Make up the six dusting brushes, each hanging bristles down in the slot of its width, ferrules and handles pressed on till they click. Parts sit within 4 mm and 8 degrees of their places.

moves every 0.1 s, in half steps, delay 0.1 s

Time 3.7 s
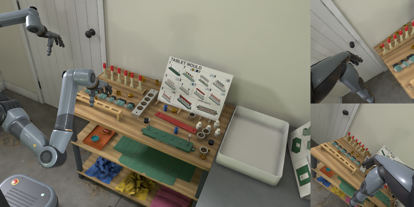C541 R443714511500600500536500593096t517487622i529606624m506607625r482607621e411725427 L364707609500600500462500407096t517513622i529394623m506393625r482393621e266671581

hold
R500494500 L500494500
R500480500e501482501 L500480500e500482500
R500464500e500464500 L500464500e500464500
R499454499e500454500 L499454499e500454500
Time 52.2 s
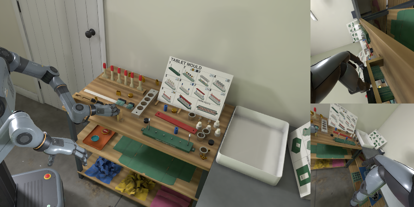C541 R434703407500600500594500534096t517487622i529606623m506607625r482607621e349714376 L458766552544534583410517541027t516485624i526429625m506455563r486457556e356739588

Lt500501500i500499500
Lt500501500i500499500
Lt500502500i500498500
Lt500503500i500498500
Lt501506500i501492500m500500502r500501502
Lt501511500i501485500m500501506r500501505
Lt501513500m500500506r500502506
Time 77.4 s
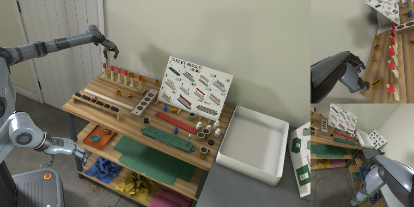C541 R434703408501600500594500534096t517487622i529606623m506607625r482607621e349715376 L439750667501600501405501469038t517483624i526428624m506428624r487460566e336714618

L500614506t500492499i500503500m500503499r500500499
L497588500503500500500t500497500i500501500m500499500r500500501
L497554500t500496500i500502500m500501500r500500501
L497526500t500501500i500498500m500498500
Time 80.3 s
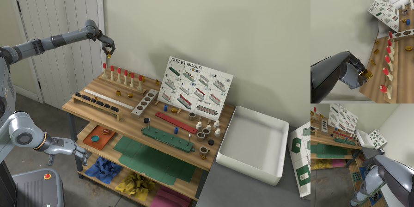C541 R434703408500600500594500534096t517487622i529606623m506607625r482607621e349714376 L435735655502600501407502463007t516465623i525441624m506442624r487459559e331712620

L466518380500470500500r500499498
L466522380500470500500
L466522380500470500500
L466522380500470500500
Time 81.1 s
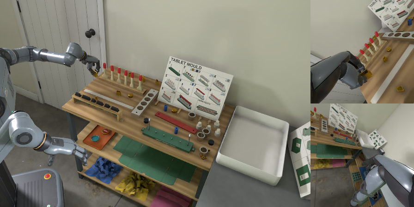C541 R434703408500600500594500534096t517487622i529606623m506607625r482607621e349714376 L419742604503600503432504427007t516465623i525441624m506442624r486458556e320723618

L466524380500470500500e555538469
L472534388500474500500e556500486
L477546406500478500500e554446512
L484552447501486501500e532448516
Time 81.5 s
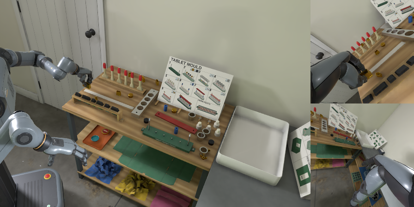C541 R434703407500600500594500534096t517487622i529606623m506607625r482607621e349715376 L412748580503600504449505414007t516465623i525441624m506442624r486458556e330729614

L491552481500492503500e509484505
L497534494
hold
L500502500
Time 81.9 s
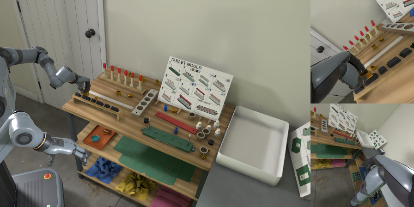C541 R434703408500600500594500534096t517487622i529606623m506607625r482607621e349714376 L410756576502600505453505412007t516465623i525441624m506442624r486458556e334723615

hold
L500502500497502500500
L506510500494504500500
L509518502490504502500
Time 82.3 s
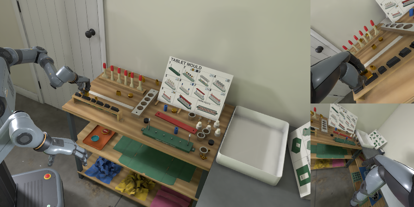C541 R434703407500600500594500534096t517487622i529606623m506607625r482607621e349714376 L410757575502600503452504412007t516465623i525441624m506442624r486458556e334723615

L507516501492502500500
L503510500
L500506500
L499506501
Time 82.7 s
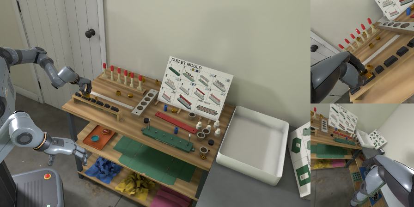C541 R434703408500600500594500534096t517487622i529606623m506607625r482607621e349714376 L412760575502600499451500413007t516465623i525441624m506442624r486458556e332724615

L499506501
L500506500
L500504500
Lt506466484i498520491r500499500
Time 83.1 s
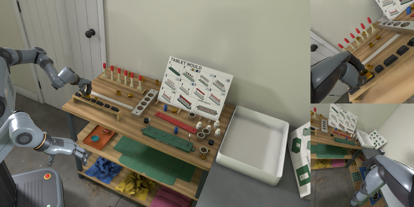C541 R434703408500600500594500534096t517487622i529606623m506607625r482607621e349714376 L412761575502600499451500413007t516465623i525441624m506442624r486458556e332724615

hold
hold
L500506500
L500514500
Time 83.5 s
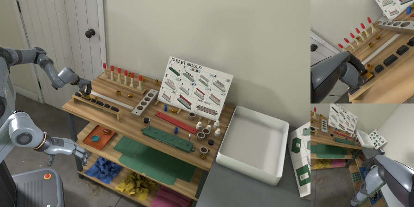C541 R434703408500600500594500534096t517487622i529606623m506607625r482607621e349714376 L412761575502600499451500413007t517466623i525441624m506442624r486457556e332724615

L499518499
L499526499
L500532500
L499536501t505465483i498518492m500516492
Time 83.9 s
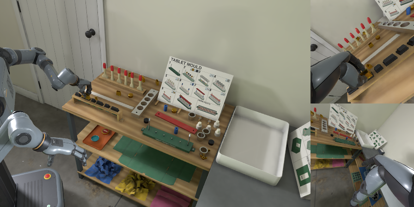C541 R434703407501600500594499534096t517487622i529606623m506607625r482607621e349714376 L412762575503600499451501413007t517466623i525442624m506442623r486457556e331725615

L499536501
hold
hold
L504504504500500500500
hold
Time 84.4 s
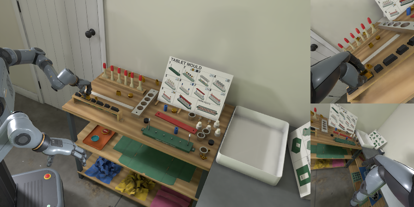C541 R433703407501600500594499534096t517487622i529606623m506607625r482607621e349714376 L412763575504600500451502413007t517466623i525442624m506443623r486457556e331725615

R504500504
hold
hold
hold
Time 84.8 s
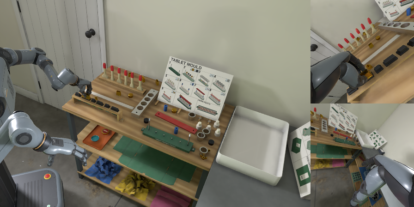C541 R434703407501600500594499534096t517487622i529606623m506607625r482607621e349715376 L412762575504600500451502413007t517466623i525441624m506442624r486457556e331725615

L501502501
hold
L500502500t503474489i499513495m500512494
Lt501492498i500504499m500504499
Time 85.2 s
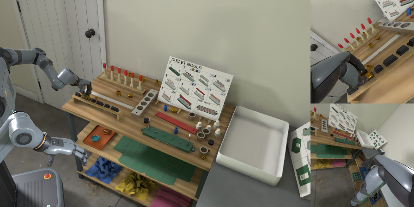C541 R434703407500600500594500534096t517487622i529606623m506607625r482607621e349715376 L412762575504600500451502413007t517466623i525441624m506442624r486457556e331725615

Lt500501500i500499500m500499500
Lt500501500i500499500
Lt500501500i500498500m500498500
Lt500502500i500498500m500498500
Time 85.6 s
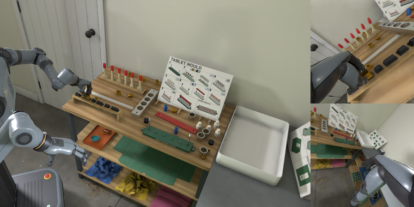C541 R434703407500600500594500534096t517487622i529606623m506607625r482607621e349714376 L412762575504600500451502413011t517468623i525440625m506441624r486457556e331725615

Lt500505500i501494500m500493500r500501502
Lt500512500i501489500m500489500r500502506
Lt500509500i501491500m500490500r500503506
Lt500505500r500502506
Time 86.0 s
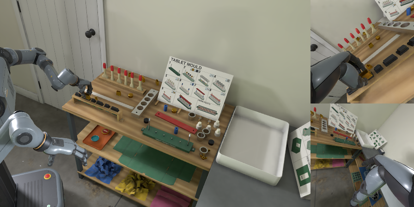C541 R434703408500600500594500534096t517487622i529606623m506607625r482607621e349714376 L412763575504600500451502413019t517472623i525436625m506436624r486458557e331725615

Lr500501505
hold
hold
L500498500
